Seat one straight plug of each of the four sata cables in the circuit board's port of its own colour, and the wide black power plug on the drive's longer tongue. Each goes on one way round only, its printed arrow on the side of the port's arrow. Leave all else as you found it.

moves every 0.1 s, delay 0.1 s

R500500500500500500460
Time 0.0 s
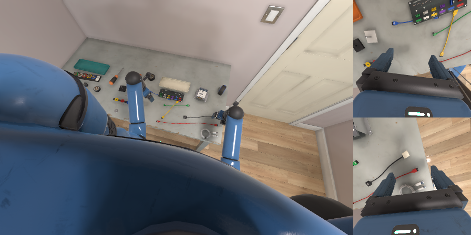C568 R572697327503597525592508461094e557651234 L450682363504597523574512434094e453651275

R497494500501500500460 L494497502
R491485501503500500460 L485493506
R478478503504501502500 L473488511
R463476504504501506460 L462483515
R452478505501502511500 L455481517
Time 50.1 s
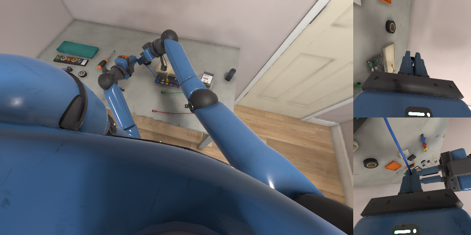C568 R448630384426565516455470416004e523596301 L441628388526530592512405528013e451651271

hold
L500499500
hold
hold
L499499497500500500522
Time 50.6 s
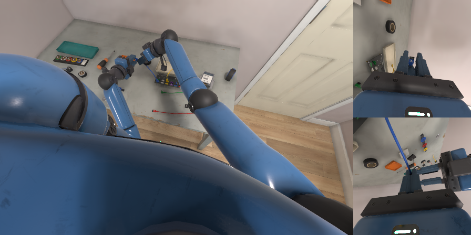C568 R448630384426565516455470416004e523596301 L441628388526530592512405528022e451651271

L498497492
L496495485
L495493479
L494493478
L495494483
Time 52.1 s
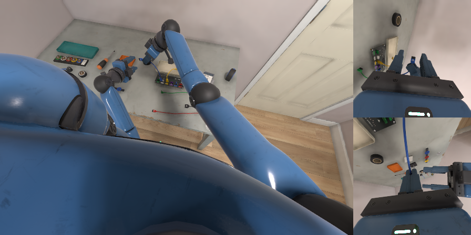C568 R457628384439578511472492404004e523591303 L443627382530535589499407537044e452651268

R519499499514476477500 L513508509489500485500
R519500499514477477500 L512507509489500485500
R520502499514477477500 L512507510489500486500
R519503500513476477500 L513508510490500486500
R519503500511476476500 L513508509490500486500
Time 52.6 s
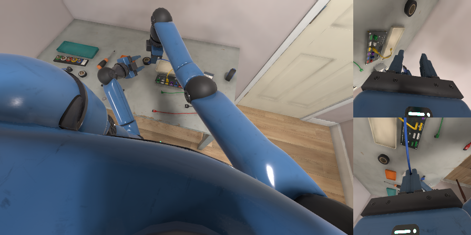C568 R468629384472595514521520404004e518584304 L450632387540543581474420555044e449650276

R520503500509476476500 L512508509489499486500
R520505499507475476500 L512507509489499485500
R520506499505474476500 L513507509490500485500
R521508499503473477500 L513507509490500486500
R522510500503473478500 L513508509489500486500
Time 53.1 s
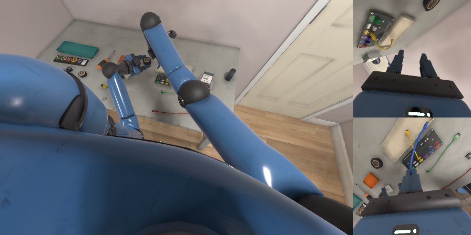C568 R479631384508597523571511430004e513585301 L457637393552545573454443568044e448649283

R524514500503472479500 L515508510489500485500
R525517500504472481500 L516509509490499486500
R523521500510478487500 L515508509491499487500
R521524499516484494500 L514508508491500488500
R520528499519490499500 L517509508491500488500
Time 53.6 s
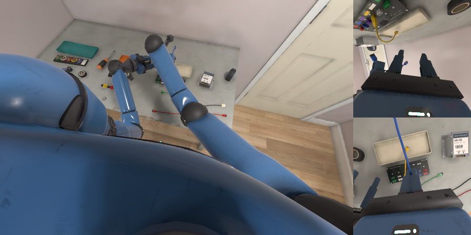C568 R492641384523587543595490470004e516605293 L465642398564543564442472576044e447647288

R517532500520496503500 L521510510492499488500
R512533499516499504500 L522511508494500491500
R506529499 L520510505497500496500
R503522500 L515506502
R501516500 L510504500
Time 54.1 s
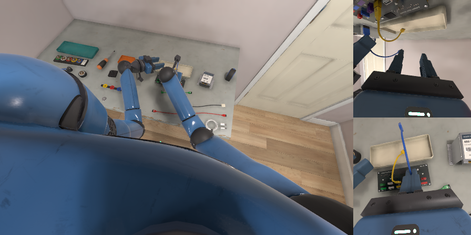C568 R499657384517574565597499475004e526629277 L476647402570539560438490578044e449647292

R500509500 L506502499500500499500
hold
R500500500
hold
hold
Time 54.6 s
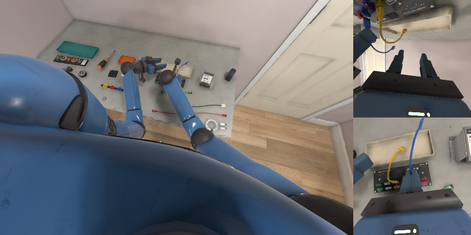C568 R499661384517574565597499475004e527629276 L478648402570539560438491578044e450647291

hold
hold
hold
hold
hold
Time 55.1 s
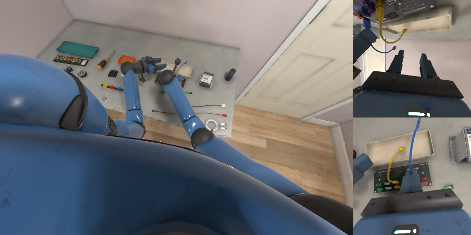C568 R499661384517574565597500475004e527629276 L478648402570539560438491578044e450647291

hold
hold
hold
hold
hold
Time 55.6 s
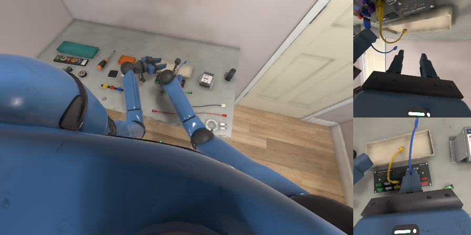C568 R499660384517574565597500475004e527629276 L478648402570539560438491578044e450647291

hold
hold
hold
hold
hold
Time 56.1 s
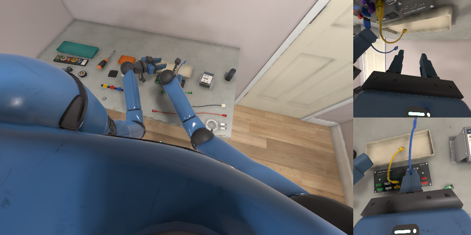C568 R499661384517574565597500475004e527629276 L478648402570539560438491578044e450647291

hold
hold
hold
hold
hold
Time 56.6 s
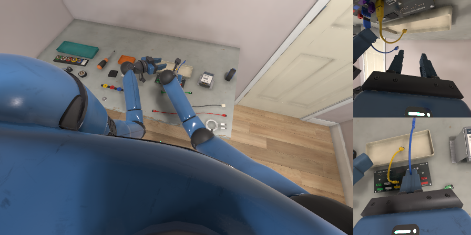C568 R499661384517574565597500475004e527629276 L478648402570539560438491578044e450647291

hold
hold
R500500499
R501502499
R501504499501500500500
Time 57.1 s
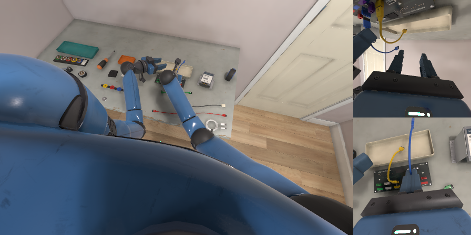C568 R499661384517574565597500475004e527629276 L478648402570539560438491578044e450647291

R501504499
R500504499
R500506499
R500507500
R500508500
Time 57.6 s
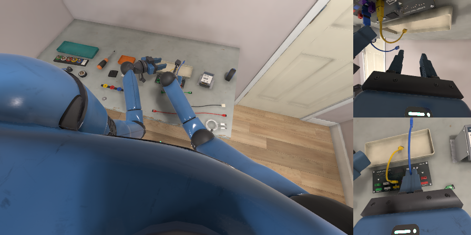C568 R499662384517573566597500475004e527630276 L478648402570539560438490578044e450647291

R500509500
hold
R501508499
hold
hold
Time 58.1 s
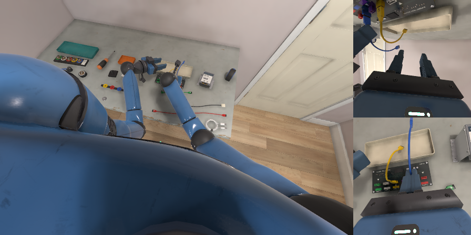C568 R499662384517573566597500475004e527630275 L478648402570539560438490578044e450647291

R501510500
R501512500
R501513500
R501513500
hold
hold
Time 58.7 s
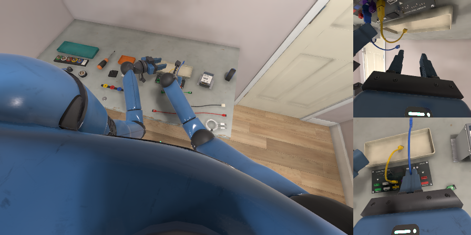C567 R499663384517573567597500475004e527630276 L478648403570538560438490578044e450647292

R501508499
R501504499
R501501499
R500498499
hold
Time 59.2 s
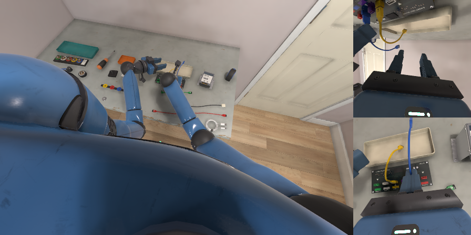C568 R499663383517573566597500475004e527630275 L478648402570539560438491578044e450647291

hold
R500499499500500501510
hold
R500500499
R500499499
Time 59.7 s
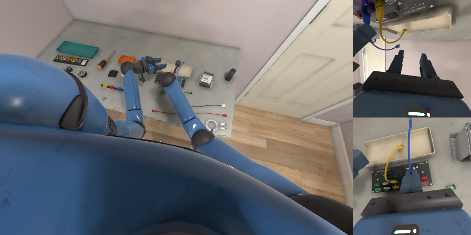C568 R499663383516574565597501475004e527630275 L478648402570539560438491578044e450647291

R499497496
R499493493
R498486489
R496479487
R495472484
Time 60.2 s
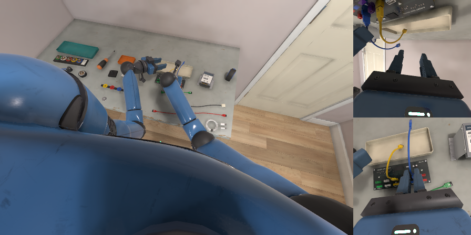C568 R499660380516574565597501475014e527631273 L478648402570539560438491578044e450647291

R496469483500501500532
R504479487499506500500
R512493492498513502500
R516501494496521504500
R519505494495528505500
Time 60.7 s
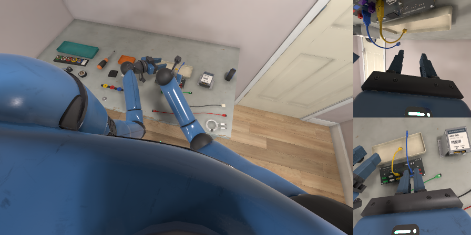C568 R500648373521575563594502466014e526632272 L478648402570539560438491578044e450647291

R520506493495532506500
R519508492495534506500
R520509492495535506500
R520509493495535507500
R521510492495535507500
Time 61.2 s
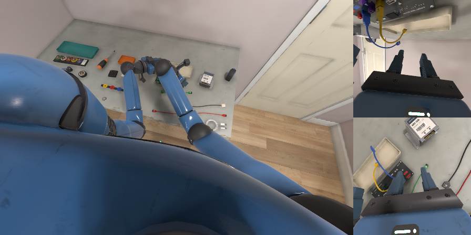C568 R511652369543583535557505418046e523623281 L478648402570539560438491578044e450647291

R521512492495534507500
R521515492495529506500
R519516492496523505500
R515515494498514503500
R509513497
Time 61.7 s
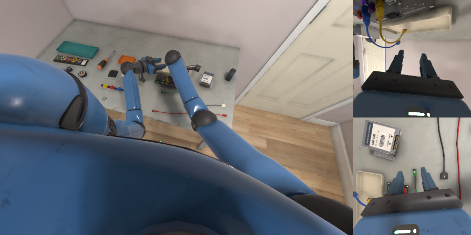C568 R522660365543590501502500400046e527615291 L478648402570539560438491578044e450647291

R504508498500501500500
R501503499
hold
hold
hold
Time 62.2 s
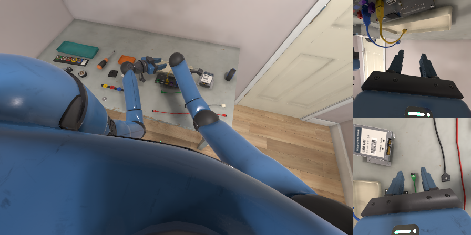C568 R524664364542591499497500400046e529616291 L478648402570539560438491578044e450647291

hold
hold
hold
hold
hold
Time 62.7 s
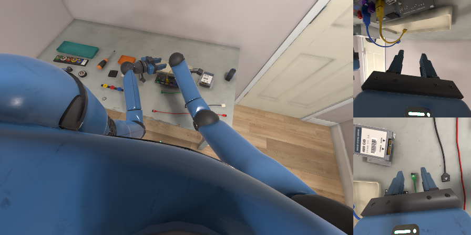C568 R524664364542591499497500400046e529616291 L478648402570539560438491578044e450647291

hold
hold
hold
hold
hold
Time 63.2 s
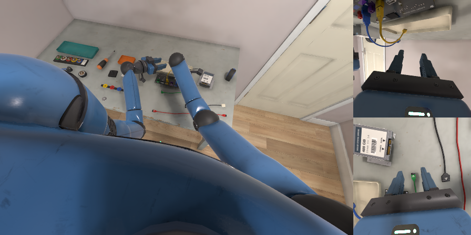C568 R524664364542591499497500400046e529616291 L478648402570539560438491578044e450647291

hold
hold
hold
hold
hold
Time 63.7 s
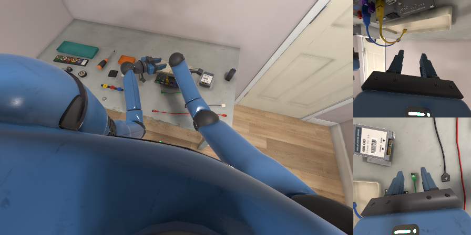C568 R524664364542591499497500400046e529616291 L478648402570539560438491578044e450647291

hold
hold
hold
hold
hold
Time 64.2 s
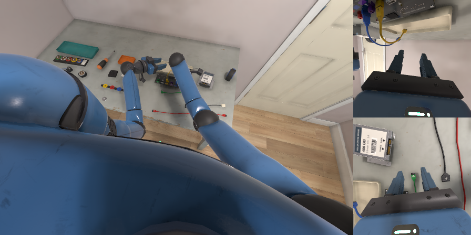C568 R524664364542591499497500400046e529616291 L478648402570539560438491578044e450647291

hold
hold
hold
hold
hold
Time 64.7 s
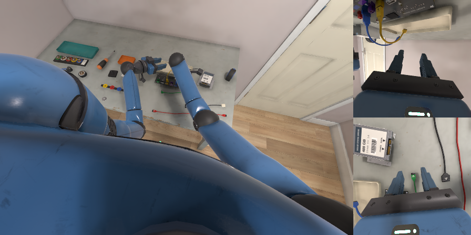C568 R524664364542591499497500400046e529616291 L478648402570539560438491578044e450647291

hold
hold
hold
hold
hold
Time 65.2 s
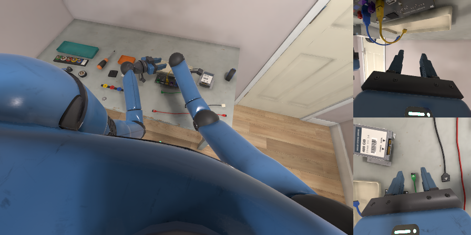C568 R524664364542591499497500400046e529616291 L478648402570539560438491578044e450647291

hold
hold
hold
hold
hold
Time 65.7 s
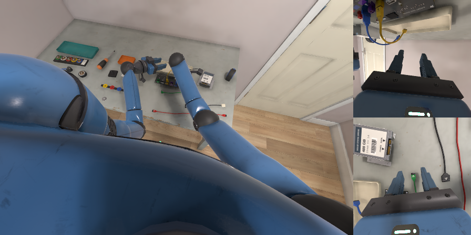C568 R524664364542591499497500400046e529616291 L478648402570539560438491578044e450647291

R500507500500499500480
R500514500
R500516500
R500513501
R500511500
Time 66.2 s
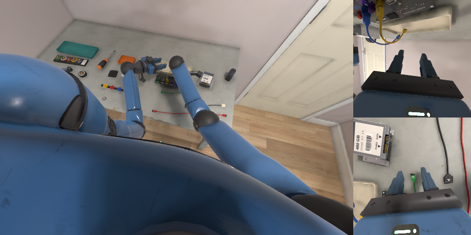C568 R524669364543590499498500400046e529616291 L478648402570539560438491578044e450647291

R500509500
R500506500
R500504500500500500471
hold
hold
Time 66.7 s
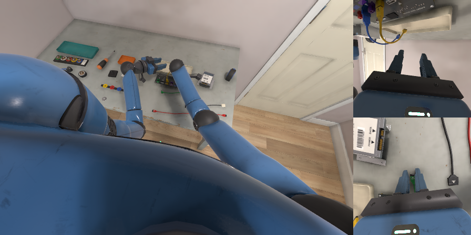C568 R524673365543590499498500400014e529616291 L478648402570539560438491578044e450647291

hold
hold
hold
hold
hold
